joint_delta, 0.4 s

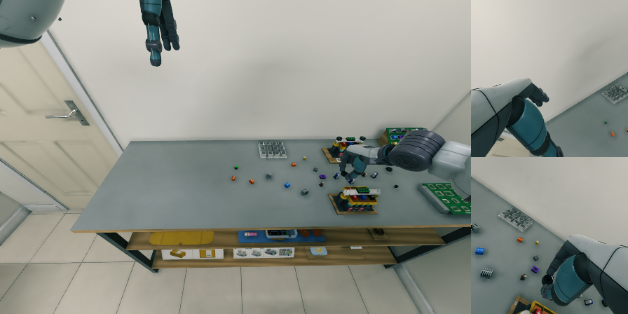R joints 63 84 -56 118 54 -50 44, 621 -454 133, 1 0 -100, 100 1 1, 9, tips 22 38 153, 24 79 155, 9 55 79. L joints 110 42 -50 113 69 -111 57, 656 159 553, 0 0 -100, -100 0 0, 119, tips 21 14 152, 30 -130 154, 6 -130 154. Torso joints 498. Base. Camera 186 -1 649, 72 -1 -70, -2 -100 0

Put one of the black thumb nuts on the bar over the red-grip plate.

R475576497582491523557491t501507499i501494498m500500500 L500499499499499500499500 B500500500
